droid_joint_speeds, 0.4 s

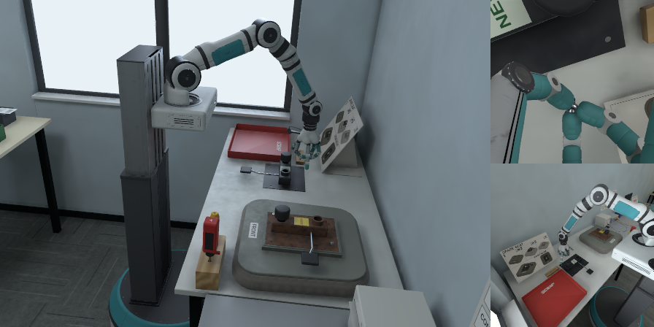R joints -25 60 88 -1 32 11, 587 250 87, 2 0 -100, 96 26 2, 8, tips 0 -12 132, 106 -34 135, 7 10 133, -8 10 133, -106 -34 135. Torso joints 826. Base. Camera 393 -1548 948, -4 89 -45, 100 8 5

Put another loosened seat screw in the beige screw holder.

[-0.34, 0.28, -0.48, 0.02, 0.20, -0.56, 0.96, 0.000, 0.000, 0.000, 0.000, 0.000, 0.000, 0.000, 0.000, 0.000, 0.000, 0.000, 0.000, 0.000, 0.000, 0.000, 0.000, 0.000, 0.000, 0.000]
